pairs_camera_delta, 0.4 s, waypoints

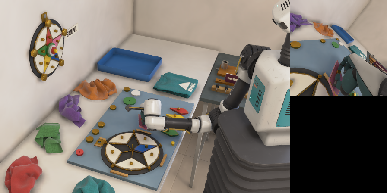R -10 118 1721, -11 73 67, -6 -68 73, 2, tips 18 34 106, 19 57 108, 6 45 64, -10 42 57, -22 42 52. Base. Camera 1938, 5 -83 -55

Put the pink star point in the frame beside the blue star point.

position x=-31 y=+36 z=-41 rotation rx=+2.5 ry=+13.9 rz=+10.0 grip=-2 thumb thumb_x=+0 thumb_y=+5 thumb_z=-3 index index_x=+1 index_y=-7 index_z=-4 middle middle_x=+0 middle_y=+0 middle_z=+0 ring ring_x=+0 ring_y=+1 ring_z=+0 little little_x=+1 little_y=+0 little_z=+0 | base forward=+0 left=+0 turn_left=+0.0
